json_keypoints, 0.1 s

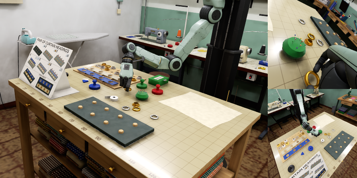R 684 18 23, 0 -1 -100, 55 84 -1, 22, tips 22 28 129, 22 84 130, 8 53 78, -13 50 69. Base. Camera 1356 1239 595, -47 -80 -37, -87 48 7
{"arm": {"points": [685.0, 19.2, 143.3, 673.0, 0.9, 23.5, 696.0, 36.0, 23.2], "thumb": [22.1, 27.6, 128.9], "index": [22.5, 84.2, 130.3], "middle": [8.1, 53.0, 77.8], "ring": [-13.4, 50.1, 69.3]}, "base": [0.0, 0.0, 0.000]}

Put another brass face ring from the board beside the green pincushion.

{"arm": {"points": [684.6, 18.1, 122.2, 677.3, 6.1, 2.3, 692.3, 28.9, 2.2], "thumb": [22.2, 30.3, 127.5], "index": [22.6, 80.3, 129.1], "middle": [8.0, 53.0, 77.7], "ring": [-13.3, 50.1, 69.3]}, "base": [0.2, 0.0, 0.000]}
